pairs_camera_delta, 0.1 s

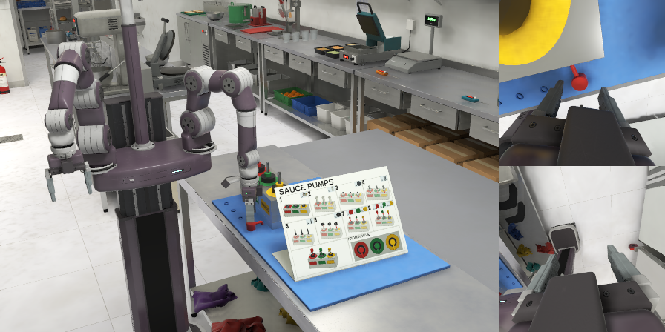R -529 79 1682, 4 93 37, -92 19 -35, 94. L 6 179 2092, 5 93 37, -7 37 -93, 68. Base. Camera 1023, -4 -93 -37

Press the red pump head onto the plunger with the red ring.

R: position x=+0 y=+0 z=+0 | L: position x=-1 y=+17 z=+11 | base forward=+0 left=+0 turn_left=+0.0
